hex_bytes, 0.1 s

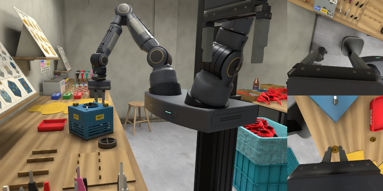R -224 236 1096, 0 100 0, -100 0 -5, 23. L 171 -6 436, 0 100 0, -47 0 88, 110. Base. Camera 337, 0 17 99, 100 -2 0

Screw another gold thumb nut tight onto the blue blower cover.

8538087B37FF80171BE82800800800800800800000800800800
